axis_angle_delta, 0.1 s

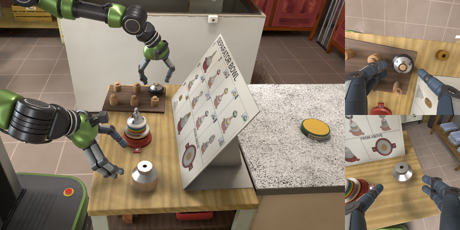R 506 -217 95, 68 0 -73, 1 -100 0, 81, tips 0 -50 145, 12 49 146, -12 49 146. L 558 215 68, 0 0 -100, 99 14 0, 63, tips 0 40 145, 12 -40 147, -12 -40 147. Base. Camera 647 -744 651, -2 79 -61, 100 5 4

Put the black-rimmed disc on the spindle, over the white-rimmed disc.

right position: 0.0 0.0 0.0; gripper: 8.1; thumb: 0.0 0.0 0.0; index: 0.0 0.0 0.0; middle: 0.0 0.0 0.0
left position: 0.0 -0.1 -1.1; gripper: 6.3; thumb: 0.0 0.0 0.0; index: 0.0 0.0 0.0; middle: 0.0 0.0 0.0
base: 0.0 0.0 0.0
